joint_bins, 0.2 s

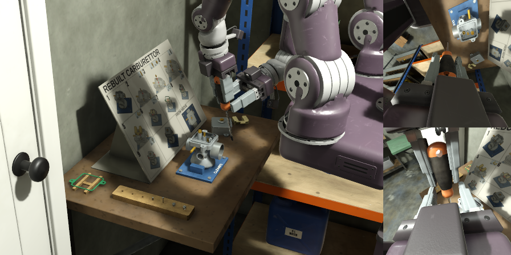R joints 10 9 83 85 -79 -71 3, 367 -33 231, 36 88 -32, 93 -38 -1, 51. L joints -24 19 29 100 26 35 71, 373 -16 260, -11 -23 -97, 93 -38 -1, 33. Torso joints 834. Base. Camera -231 1104 852, 46 -74 -48, -84 -54 3

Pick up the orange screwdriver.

138 111 133 145 135 132 118 137 128 128 128 128 128 128 128 62 128 128 128 128
